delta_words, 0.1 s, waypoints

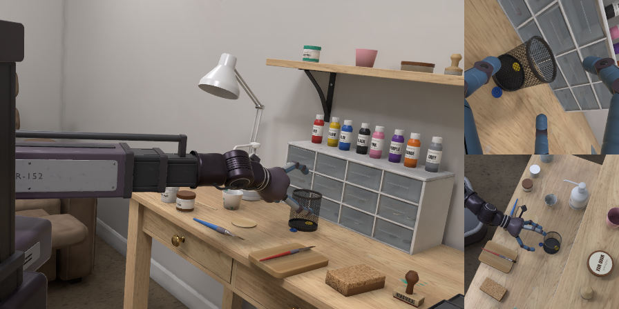R 201 327 1161, 68 35 64, 72 -47 -51, 109, tips 0 -63 147, 54 31 147, -54 31 147. Camera 1195, 2 20 98, 100 -10 0

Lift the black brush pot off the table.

R left 1 up 2 away 11 tipaway 0 open 1t500500500i500500500m500500500
